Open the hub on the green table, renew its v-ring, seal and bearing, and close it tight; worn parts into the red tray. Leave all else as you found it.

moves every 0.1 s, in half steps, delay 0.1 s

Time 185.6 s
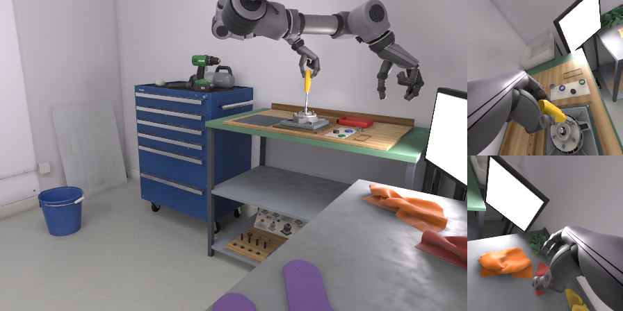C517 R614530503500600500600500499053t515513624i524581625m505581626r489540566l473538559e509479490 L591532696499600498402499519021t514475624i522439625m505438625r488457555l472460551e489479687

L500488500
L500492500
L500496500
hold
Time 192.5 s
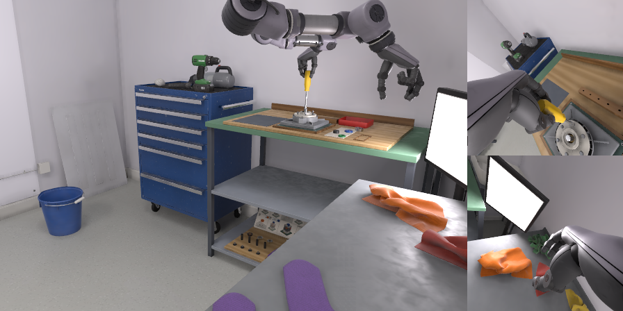C517 R614530503500600500600500499053t515513624i524581625m505581626r489540566l473538559e509480490 L594533717502600501554500416021t515474624i522439625m505438625r488457555l472460551e533485663

L497500501500620500500
L500498500500622500500
L502498501501622498500
L502498501499624497500
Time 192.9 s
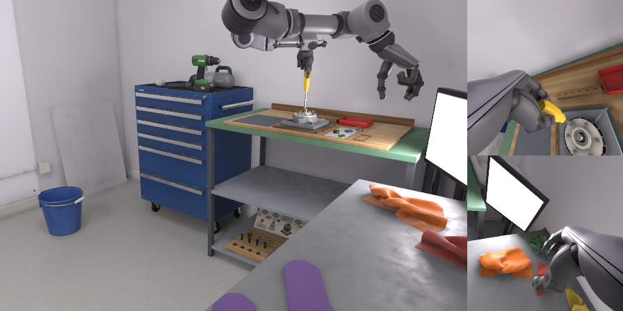C517 R614530503500600500600500499053t515513624i524581625m505581626r489540566l473538559e509479490 L594534717501600500471500404021t515474624i522439625m505438625r488457555l472460551e512489665

L502498501499622497500
L503496499499620497500
L500496500498618499500
L499496502498614499500t505462484m500521488
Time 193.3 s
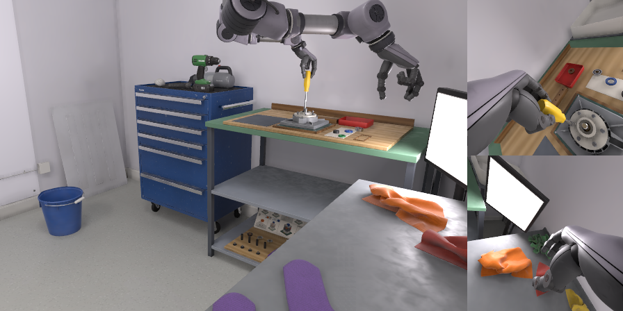C517 R614530503500600500600500499053t515513624i524581625m505581626r489540566l473538559e509479490 L594534716500600499408499462021t515474624i522439625m505438625r488457555l472460551e495482682

L500496500496608498500
L500498500496606498500
L501496503496610498500
L501496503498612499500
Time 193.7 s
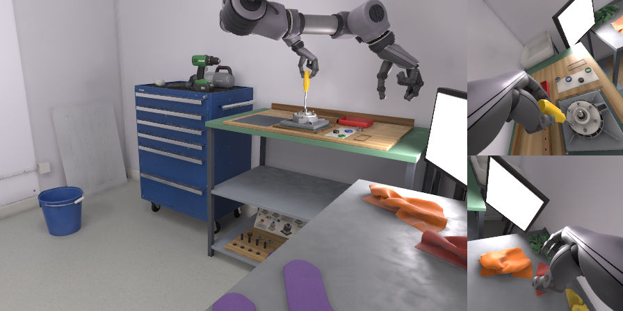C517 R614530503500600500600500499053t515513624i524581625m505581626r489540566l473538559e509479490 L594534717499600500408499540021t515475624i522439625m505438625r488457555l472460551e497471699

L502496501497616501500
L501496498497620501500
L501496498497622501500
L501496498498622504500
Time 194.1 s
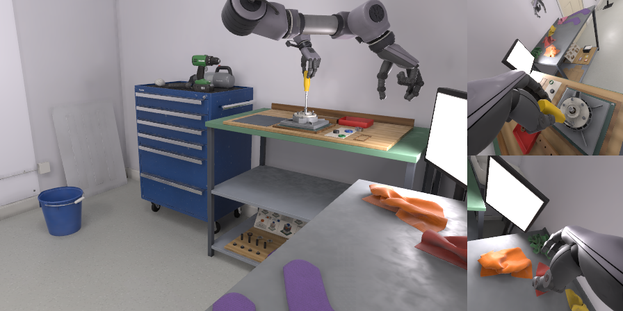C517 R614530503500600500600500499053t515513624i524581625m505581626r489540566l473538559e509480490 L594534717499600500470499595021t515475624i522439625m505438625r488457555l472460551e521470699

L502494495498588504500
L502494495498538504500
hold
hold
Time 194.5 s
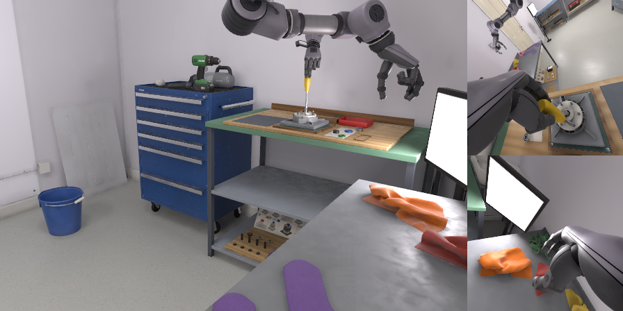C517 R614530503500600500600500499053t515513624i524581625m505581626r489540566l473538559e509480490 L594533717498600500520500598021t515475624i522439625m505438625r488457555l472460551e543466692

hold
hold
L500502500501500503500
L501504498
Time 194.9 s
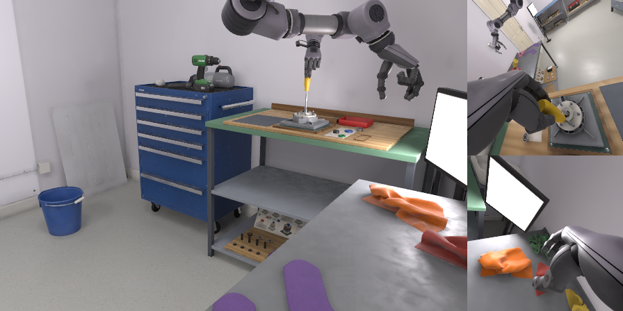C517 R614530503500600500600500499053t515513624i524581625m505581626r489540566l473538559e509479490 L594533717498600500520500598021t515475624i522439625m505438625r488457555l472460551e544466692

L501506498502500501500
L498508499502492501500
L498508499502450501500
L497508501502406501500
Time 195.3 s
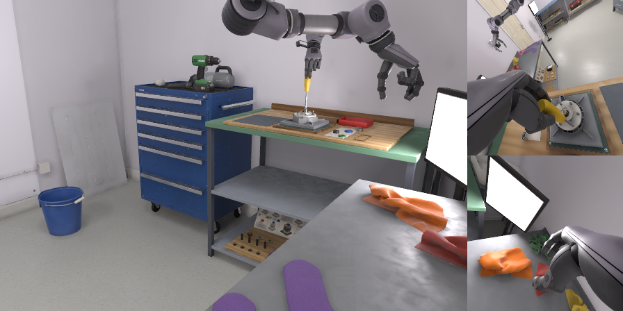C517 R614530503500600500600500499053t515513624i524581625m505581626r489540566l473538559e509479490 L595534717497600501513499599021t515475624i522439625m505438624r488457555l472460551e544466691

L493506501500384500500
L496506498498376499500
L496506498499378497500
L496506498499380497500
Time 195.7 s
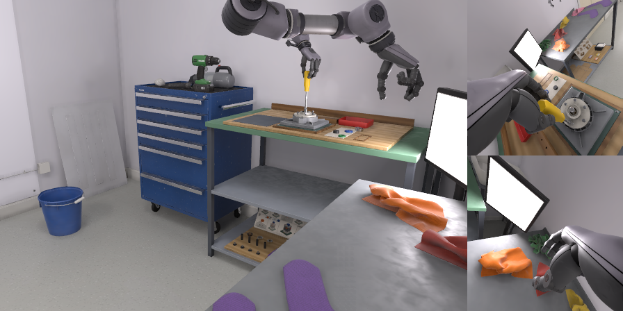C517 R614530503500600500600500499053t515513624i524581625m505581626r489540566l473538559e509479490 L595534717496600499436498577021t515475624i522439625m505438624r488457555l472460551e518470699

L497506497499386497500
L498506495499392497500
L498506495499392497500
L497506497501394498500
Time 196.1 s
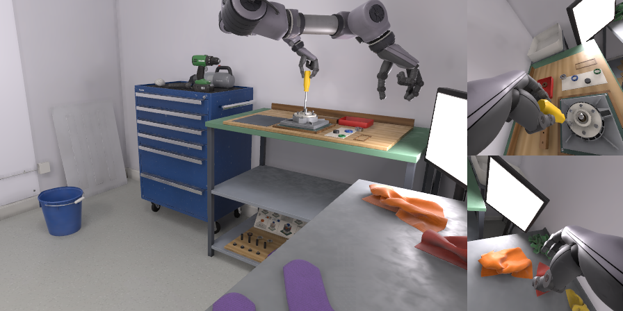C517 R614530503500600500600500499053t515513624i524581625m505581626r489540566l473538559e509479490 L594534717498600496400498506021t515475624i522439625m505438624r488457555l472460551e496472698

L498506499503390499500
L498506499503384499500
L499506497503378499500
L499506497502376501500
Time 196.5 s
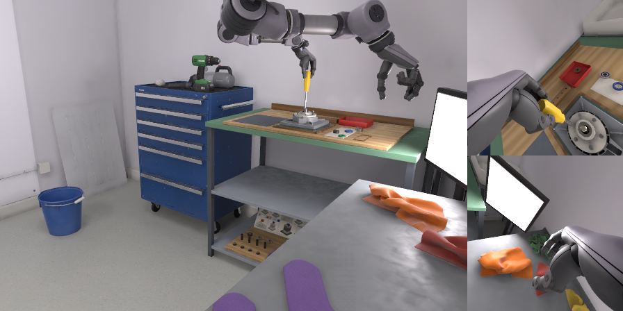C517 R614530503500600500600500499053t515513624i524581625m505581626r489540566l473538559e509480490 L594534717502600497427499431021t515475624i522439625m505438624r488457555l472460551e496483681

L498506499502376501500
L498506499502378501500
L497506497501374503500
L497506497501376503500
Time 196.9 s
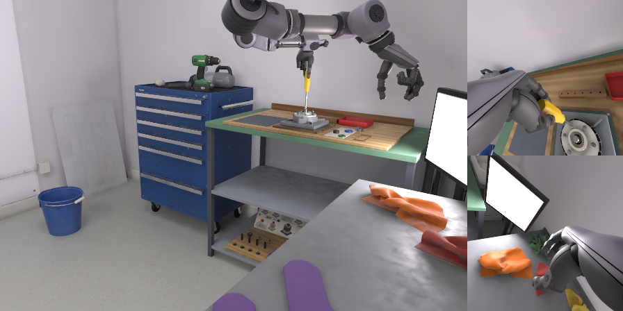C517 R614530503500600500600500499053t515513624i524581625m505581626r489540566l473538559e509480490 L594534717505600499509499400021t515475624i522439625m505438624r488457555l472460551e514489665

L497502497501398503500
L497496497501440503500
L498494499501498503500
L499496502501560503500
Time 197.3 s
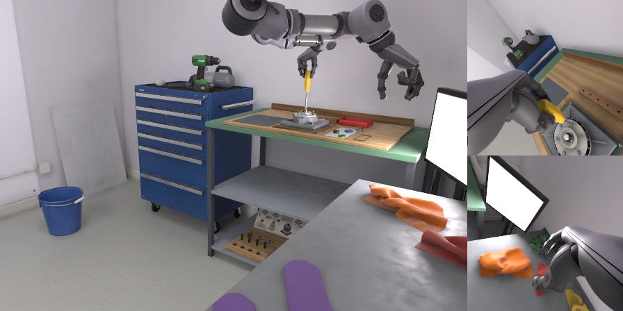C517 R614530503500600500600500499053t515513624i524581625m505581626r489540566l473538559e509480490 L594534717504600502561499421021t515475624i522439625m505438624r488457555l472460551e533485663

L499498502499602502500
L497500501500620500500
L500498500501622498500
L502498501501622498500
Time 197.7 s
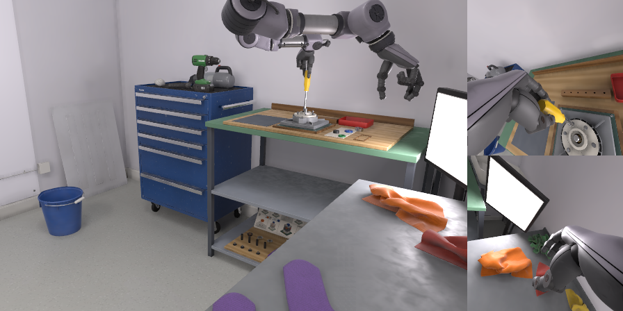C517 R614530503500600500600500499053t515513624i524581625m505581626r489540566l473538559e509479490 L594533717503600499493499400021t515475624i522439625m505438624r488457555l472460551e517489664

L502498501499622497500
L502496501498620499500
L501496498498620499500
L501496498497618497500
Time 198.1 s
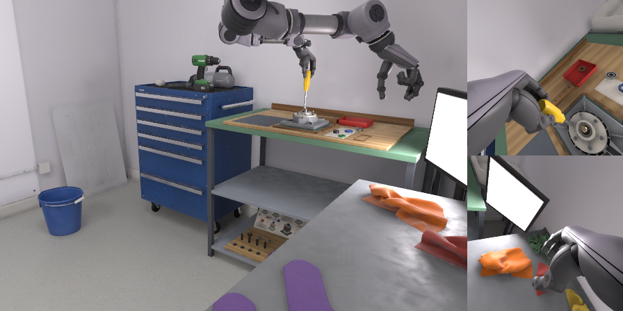C517 R614530503500600500600500499053t515513624i524581625m505581626r489540566l473538559e509479490 L594533717500600498418498442021t515475624i522439625m505438624r488457555l472460551e497484678

L500496500497614497500
L499496502498608499500
L502496501498606499500
L502496501496608498500
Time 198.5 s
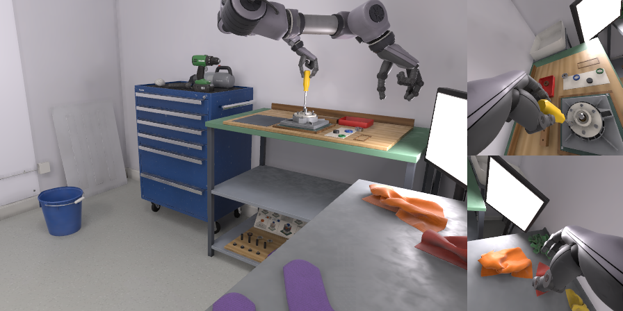C517 R614530503500600500600500499053t515513624i524581625m505581626r489540566l473538559e509479490 L594534717498600498402498521021t515475624i522439625m505438624r488457555l472460551e495473697

L502496501496614500500
L502496501497620501500
L501496498497620501500
L499496497497624501500
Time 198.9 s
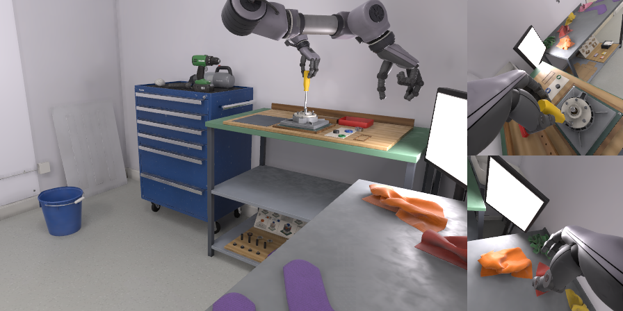C517 R614530503500600500600500499053t515513624i524581625m505581626r489540566l473538559e509480490 L594534717497600500449498586021t515475624i522439625m505438624r488457555l472460551e514470701

L501496498497622501500
L502494495498588504500
L501494494498540504500
hold
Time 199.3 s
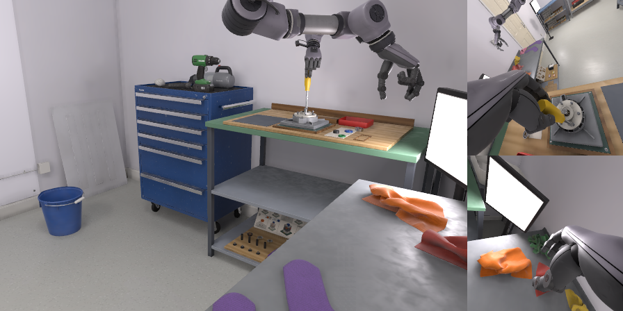C517 R614530503500600500600500499053t515513624i524581625m505581626r489540566l473538559e509480490 L594533717498600501519500598021t515475624i522439625m505438624r488457555l472460551e542467692

hold
hold
L500502500501500503500
L497504501502500505500
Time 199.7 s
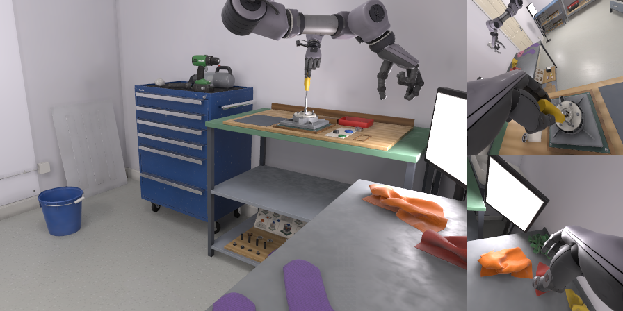C517 R614530503500600500600500499053t515513624i524581625m505581626r489540566l473538559e509479490 L594533717497600501520500598021t515475624i522439625m505438624r488457555l472460551e544466692

L498506499501500503500
L498506499500492500500
L497506501500450500500
L497506501503404499500
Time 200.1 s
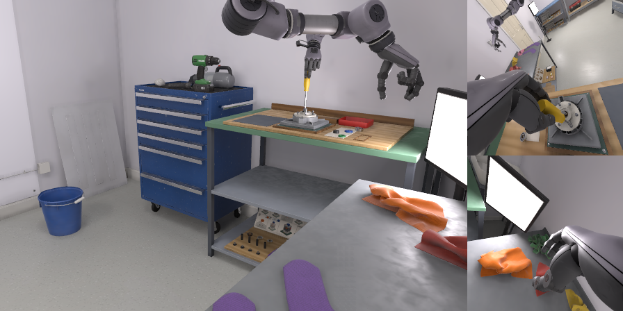C517 R614530503500600500600500499053t515513624i524581625m505581626r489540566l473538559e509479490 L594534717495600501514499599021t515475624i522439625m505438624r488457555l472460551e544466691

L496506500500382500500
L498506499498376499500
L500506500499380497500
L497506497499380497500
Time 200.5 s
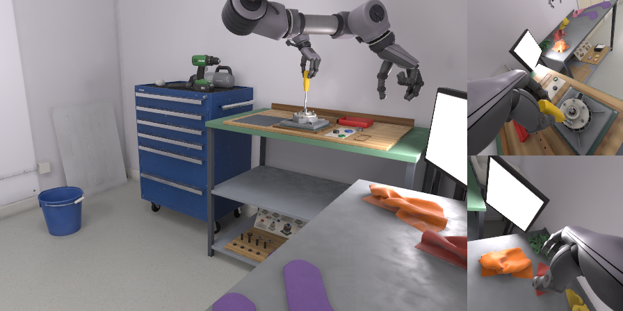C517 R614530503500600500600500499053t515513624i524581625m505581626r489540566l473538559e509479490 L594534717495600498436498577021t515475624i522439625m505438624r488457555l472460551e518470700

L497506497499386497500
L499506497499392497500
L499504497501392498500
L500504496501394498500
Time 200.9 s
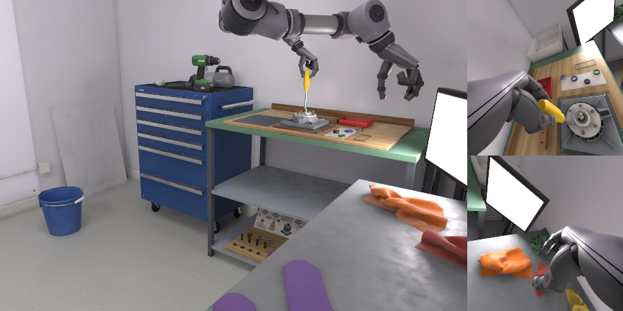C517 R614530503500600500600500499053t515513624i524581625m505581626r489540566l473538559e509479490 L594534717498600495400498506021t515475624i522439625m505438624r488457555l472460551e496472699

L500504496501390498500
L499504497503386499500
L499504497503378499500
L499504497502376501500
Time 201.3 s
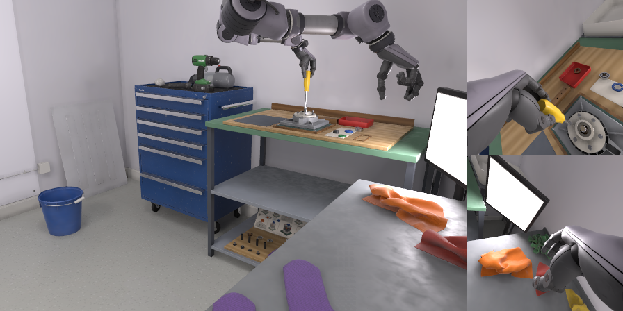C517 R614530503500600500600500499053t515513624i524581625m505581626r489540566l473538559e509480490 L594534717503600495428499431021t515475624i522439625m505438624r488457555l472460551e495483681

L498504499502378501500
L500504500502378501500
L499504497501376503500
L500504496501378503500
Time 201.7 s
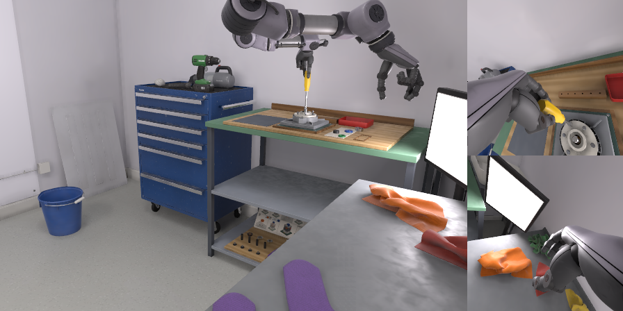C517 R614530503500600500600500499053t515513624i524581625m505581626r489540566l473538559e509480490 L594534717506600499509499400021t515475624i522439625m505438624r488457555l472460551e513489665

L499504497501396503500
L499504497501442503500
L496504498501480503500
hold
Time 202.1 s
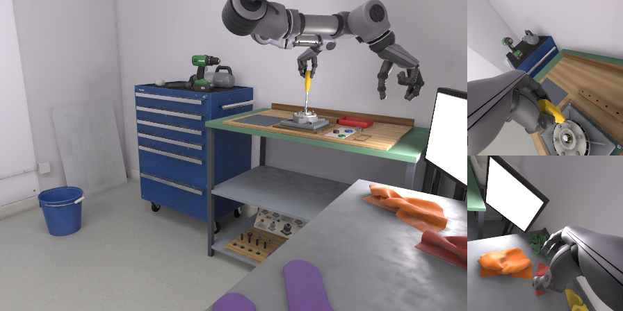C517 R614530503500600500600500499053t515513624i524581625m505581626r489540566l473538559e509480490 L594534717505600503562499422021t515475624i522439625m505438624r488457555l472460551e533486663

hold
L500498500
L498494499499508502500
L500496500500550500500
L502498501498594499500
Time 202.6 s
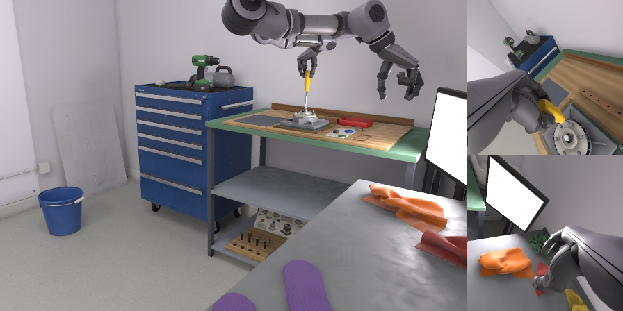C517 R614530503500600500600500499053t515513624i524581625m505581626r489540566l473538559e509480490 L594533717504600503561500421021t515475624i522439625m505438624r488457555l472460551e533486663

L497500501500616500500
L501498503501622498500
L502498501501624498500
L500498500501622498500
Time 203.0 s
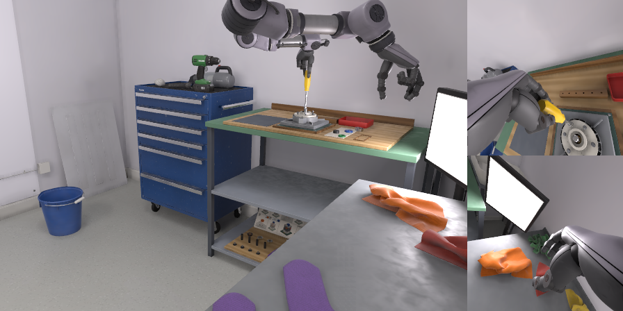C517 R614530503500600500600500499053t515513624i524581625m505581626r489540566l473538559e509479490 L594533717504600499488499401021t515475624i522439625m505438624r488457555l472460551e512489665

L500496500499622497500
L500496500498620499500
L502496501498616499500
L502496501497608497500
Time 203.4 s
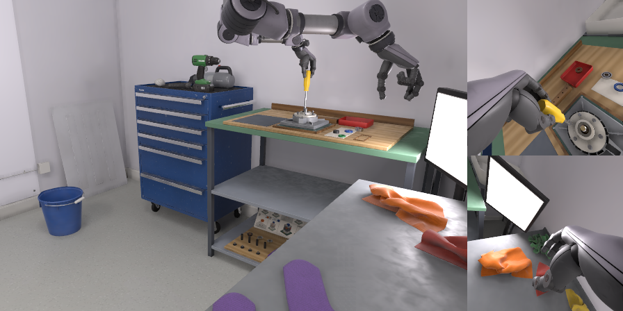C517 R614530503500600500600500499053t515513624i524581625m505581626r489540566l473538559e509479490 L594534717500600496415498447021t515475624i522439625m505438624r488457555l472460551e495482683

L500496500496604498500
L502496501498606499500
L502496501498610499500
L500496500496612498500
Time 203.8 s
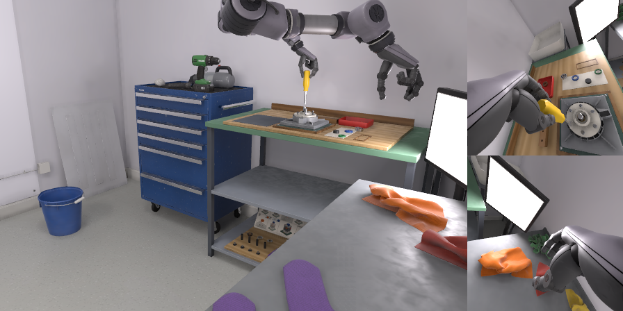C517 R614530503500600500600500499053t515513624i524581625m505581626r489540566l473538559e509479490 L594534717497600497403498522021t515475624i522439625m505438624r488457555l472460551e497471699

L500496500496618500500
L503496499497620501500
L502496496497624501500
L499496497499624502500t504461484
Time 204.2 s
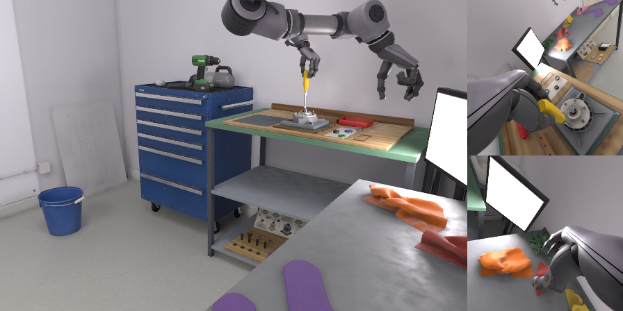C517 R614530503500600500600500499053t515513624i524581625m505581626r489540566l473538559e509480490 L594534717496600500451498587021t515475624i522439625m505438624r488457555l472460551e519470700

L500494496498606504500
L502494495498562504500
hold
hold
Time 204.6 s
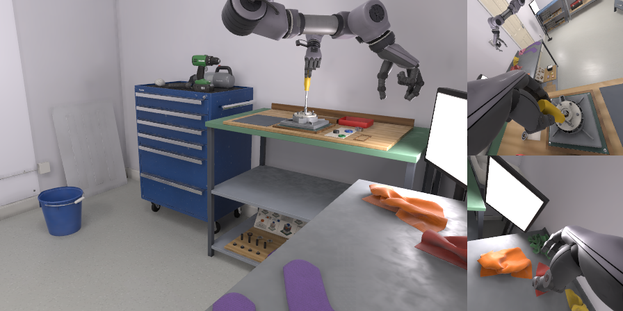C517 R614530503500600500600500499053t515513624i524581625m505581626r489540566l473538559e509480490 L594533717496600501519499598021t514475624i522439625m505438624r488457555l472460551e544466692

hold
hold
hold
L502502501
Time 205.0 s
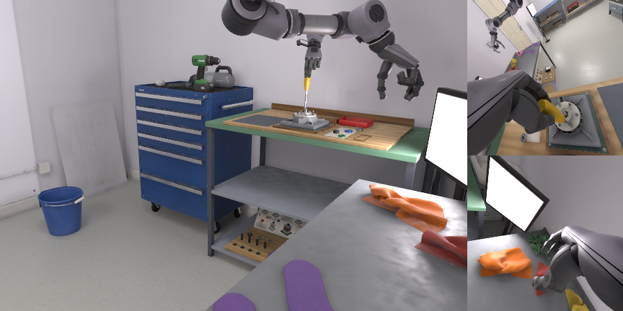C517 R614530503500600500600500499053t515513624i524581625m505581626r489540566l473538559e509479490 L594533717495600502520499598021t514475624i522439625m505438624r488457555l472460551e544466691

L503504499
L501506498
L498508499499492502500
L499508502500450500500
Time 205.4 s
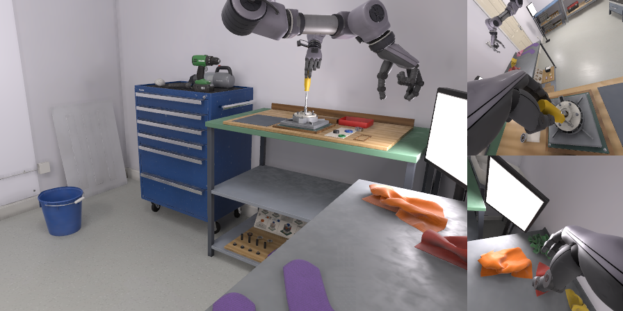C517 R614530503500600500600500499053t515513624i524581625m505581626r489540566l473538559e509479490 L594534716495600502520499598021t514475624i522439625m505438624r488457555l472460551e545466691

L499508502500404500500
L493506501500382500500
L495506498498378499500t507461483m500521489
L495506496498378499500
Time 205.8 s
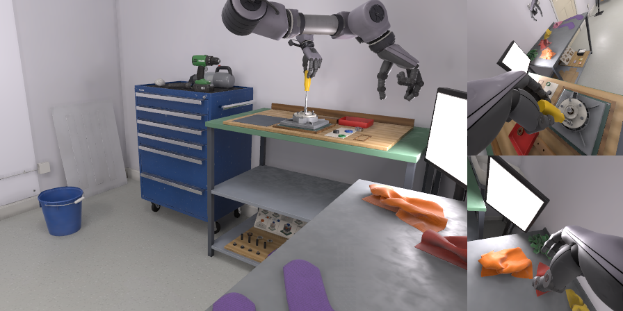C517 R614530503500600500600500499053t515513624i524581625m505581626r489540566l473538559e509479490 L595534717494600499454498589021t513475624i522440625m505438624r488457555l472460551e527469698

L496506498499382497500
L497506497499388497500
L497506497499390497500
L497506497499392497500
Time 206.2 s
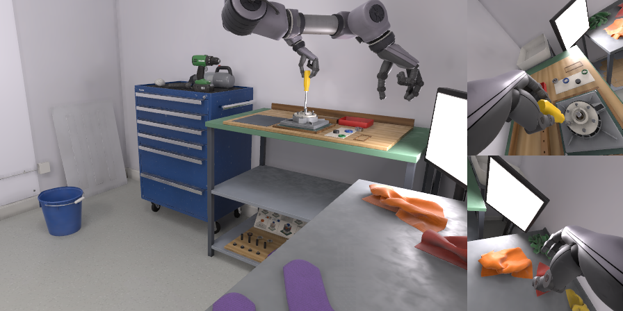C517 R614530503500600500600500499053t515513624i524581625m505581626r489540566l473538559e509479490 L594534717497600495403498525021t513475624i522439625m505438624r488457555l472460551e500470701

L497506497501394498500
L497506497501390498500
L499506497503382499500
L499506497503380499500
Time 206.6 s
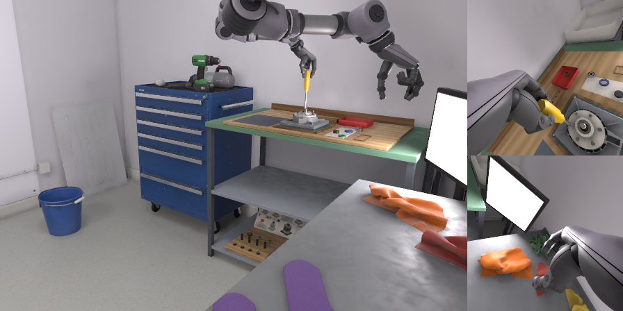C517 R614530503500600500600500499053t515513624i524581625m505581626r489540566l473538559e509480490 L594534717502600494414499449021t513475624i522439625m505438624r488457555l472460551e493479687

L499506497502376501500
L498506499502376501500
L499506497502376501500t508461483
L498506495501378503500
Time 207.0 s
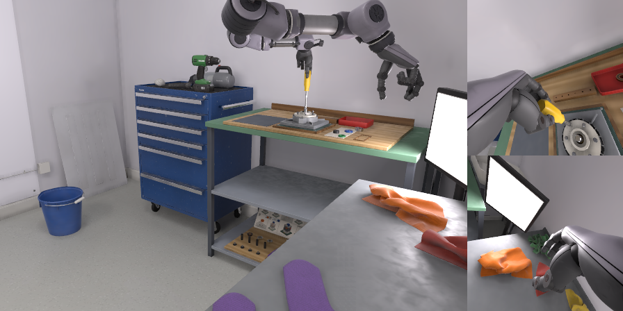C517 R614530503500600500600500499053t515513624i524581625m505581626r489540566l473538559e509480490 L594534717506600499487499401021t514475624i522439625m505438624r488457555l472460551e508489668

L499506497501378503500
L499502497501394503500
L497496497501440503500
L496494498501500503500
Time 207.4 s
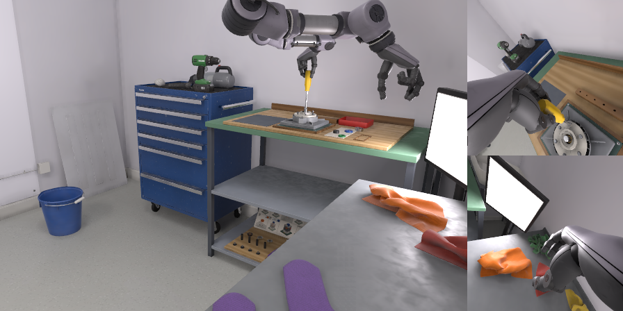C517 R614530503500600500600500499053t515513624i524581625m505581626r489540566l473538559e509480490 L595533717505600503560499420021t516475624i522439626m505439624r488457555l472460551e531486662

L500496500499560502500
L502498501499604502500
L499498502500618500500
L499498502501622498500
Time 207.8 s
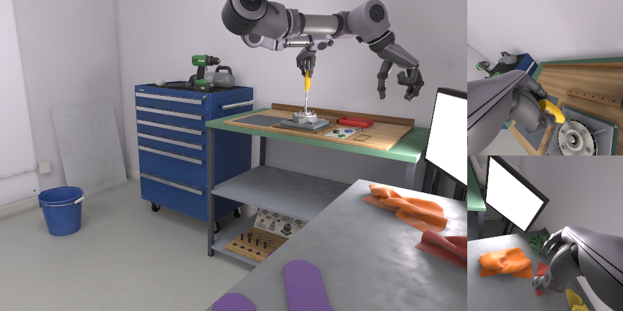C517 R614530503500600500600500499053t515513624i524581625m505581626r489540566l473538559e509479490 L594533717504600500515500401021t516475624i522439626m505439624r488457555l472460551e522488662

L499498502501622498500
L500498500499624497500t504461483
L503496499499622497500
L503496499499620497500
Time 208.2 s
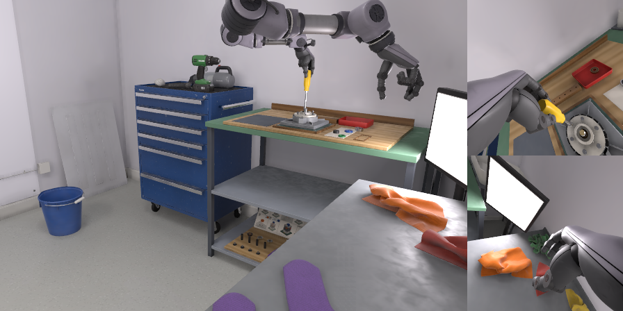C517 R614530503500600500600500499053t515513624i524581625m505581626r489540566l473538559e509479490 L594533717503600497433499426021t516475624i522439626m505439624r488457555l472460551e500486674

L500496500498614499500
L500496500496610498500
L502496501496606498500
L502496501496606498500
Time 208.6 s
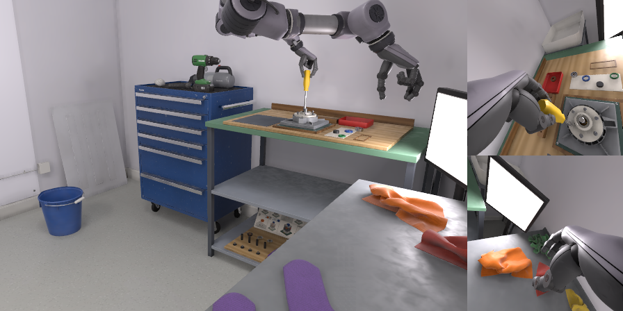C517 R614530503500600500600500499053t515513624i524581625m505581626r489540566l473538559e509479490 L594533716499600496400499500021t516475624i522439626m505439624r488457555l472460551e493475694

L502496501498608499500
L502496501498612499500
L502496501496618500500
L501496498497624501500
